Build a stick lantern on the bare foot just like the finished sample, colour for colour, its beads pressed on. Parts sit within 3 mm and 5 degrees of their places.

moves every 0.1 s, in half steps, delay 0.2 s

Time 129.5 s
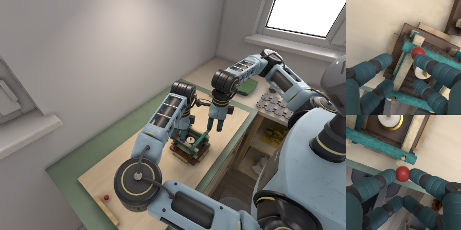C544 R541629367500600500529500596012t519485630i519513631m481505628r481493628e598582416 L505633360499600503530497595025t518520630i519479631m481480631r481521631e480585287

L450490461498484500500
L420512437498470500500t500499499
L389530419500454500500
L369542408500440500500e474520390
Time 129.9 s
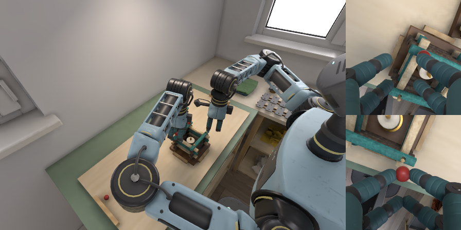C544 R540629367500600500529500596012t519485630i519513631m481505628r481493628e598582416 L502630357500600500527500596027t518523633i519479631m481480631r481521631e479584285

L363546404500430500500e482518393
L362548402498422500500
L362546400498418500500
L360548399498416500500
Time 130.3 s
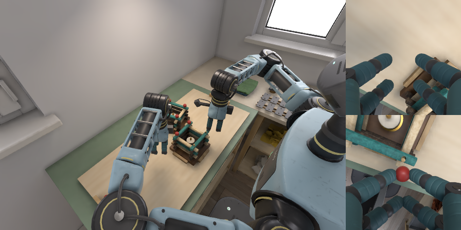C544 R540629367500600500529500596012t519485630i519513631m481505628r481493628e598582416 L483636344500600501499499600026t518521632i519479631m481480631r481521631e475587268

L360548399498418502500
L364548402500426502500
L369546406500436502500
L387538419500450502500
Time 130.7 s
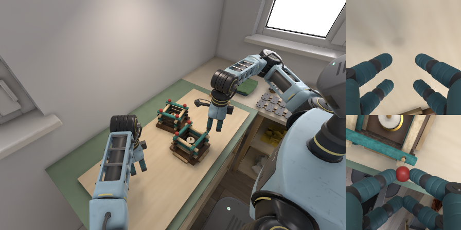C544 R540629367500600500529500596012t519485630i519513631m481505628r481493628e598582416 L464643331501600500461500592026t518521632i519479631m481480631r481521631e475591254

L414530437498464502500
L444518459
L471508480
L488502493500496502500
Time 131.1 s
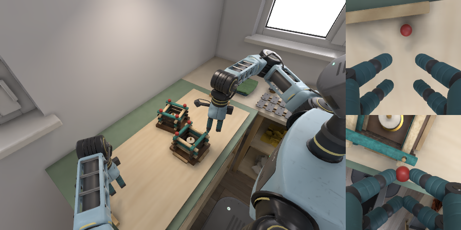C544 R540629367500600500529500596012t519485630i519513631m481505628r481493628e598582416 L443650317501600501432500573026t518521632i519479631m481480631r481521631e476594246

hold
hold
hold
hold
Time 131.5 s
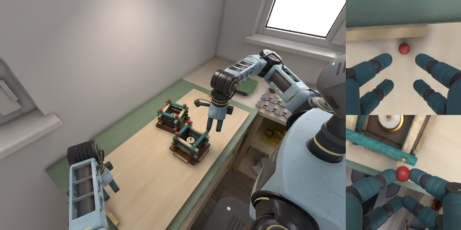C544 R540629367500600500529500596012t519485630i519513631m481505628r481493628e598582416 L438652313501600500427500569026t518521632i519479631m481480631r481521631e476595246

hold
L504498500
L504496502
hold
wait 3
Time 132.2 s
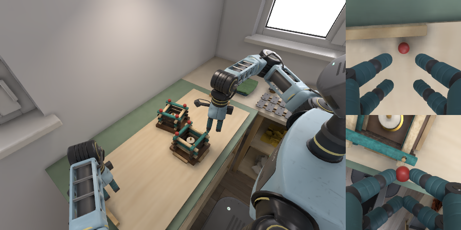C544 R540629367500600500529500596012t519485630i519513631m481505628r481493628e598582416 L438651313500600500427500569026t518521632i519479631m481480631r481521631e476595246

R498508504 L504506500
R494516506 L504516500
R492524508 L502528500
R492524506 L502536500
R496524504500500502500 L502538500
R500522500 L502538500
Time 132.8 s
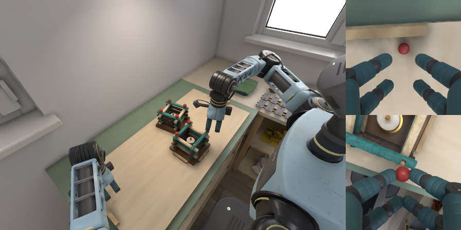C544 R539631367501600500529500596012t519485630i519513631m481505628r481493628e597583416 L438653313500600500427500569026t518521632i519479631m481480631r481521631e476596246

R502520500 L502530498500500502500
R502516500 L502524498e498500504
hold
L502506500
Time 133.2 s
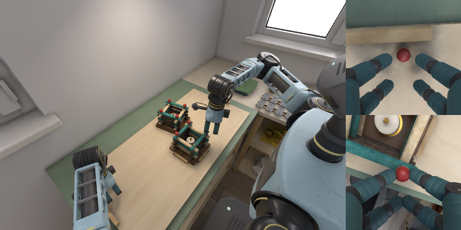C544 R538634368500600500529500596012t519485630i519513631m481505628r481493628e597585416 L438659313500600500427500569026t518521632i519479631m481480631r481521631e476597247

R502502500
hold
hold
Rt500505499i500492498m500497499r500503499 Lt500494499i500505500m500504500r500496500
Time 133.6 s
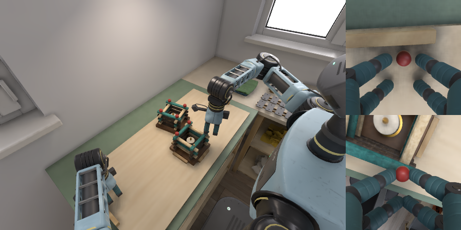C544 R538636368500600500529500596012t519485630i519513631m481505628r481493628e597586417 L438661313500600500427500569026t518521632i519479631m481480631r481521631e476597247

Rt500499500i500499500m500501500r500501500
Rt500498500i500502500m500502500r500498500 Lt500494500i500505500r500496501
Rt500496500i500504500m500504500r500496500 Lt500495500i500505500m500504500r500496500
Rt500495500i500506500m500509501r500492501 Li500505500m500504501r500495500
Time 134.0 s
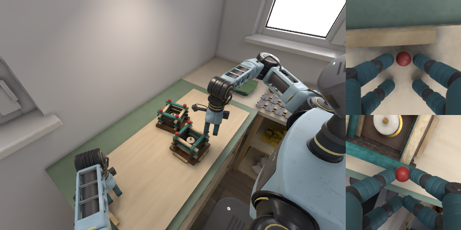C544 R538636368500600500529500596013t519484631i519514631m481506628r481492628e597586417 L438661313500600500427500569019t518517631i519482631m481482631r481519631e476597247

Rt500495500i500506500m500511502r500491502 Lt500501500i500500499
Rt500498500i500504500m500510502r500492502 Lt500496499i500506498m500502499r500496499
Rr500494502 Lt500492497i500511495m500507496r500492496
Rm500504501r500496501 Lt500489495i500516493m500512494r500488494
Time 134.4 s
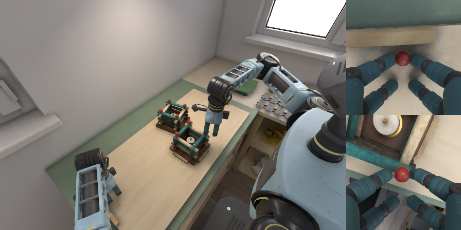C544 R538636368500600500529500596024t519479631i519519631m481514629r481486629e597586417 L438661313500600500427500569015t518515632i519484632m481486631r481514631e476597247

hold
R502492500 L502494500t500490496i500516494r500493497
R502480500r500499500 L502484500m500505498
R506470506m500501500 L506466500
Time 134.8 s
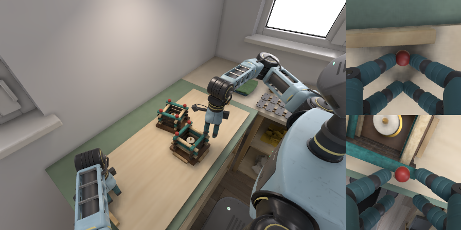C544 R538636368500600500529500596026t519479631i519521631m481520631r481480631e597586417 L438661313500600500427500569012t518513630i519485631m481493628r481506627e476597247

R509464517 L514446505
R513474525 L531436514
R512494529 L558436528
R511514525 L584444541500498500500
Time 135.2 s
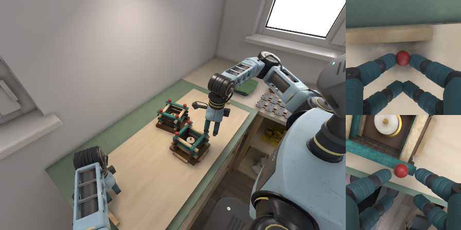C544 R538633368500600500529500596027t519479631i519521631m481521631r481479631e598584417 L438659313500600500427500569012t518513630i519485631m481493628r481506627e476596246

R507526514 L605454552
R504530506 L615462557
R504532502 L621466561500498498500
R504534504 L622470563
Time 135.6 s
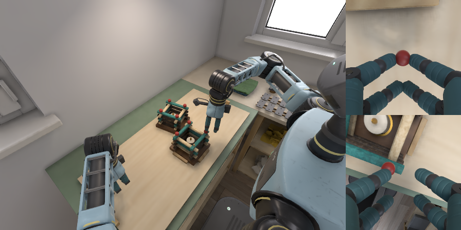C544 R540632372500600500529500596027t519479631i519521631m481521631r481479631e601585418 L447649318499600500427499568012t518513630i519485631m481493628r481506627e476593247

Rt500500502 L622470565498496498500
R504522506 L624470566e496476560
R504508506t500499503 L624468566500496498500
R506492508t500499504 L622468565500496498500
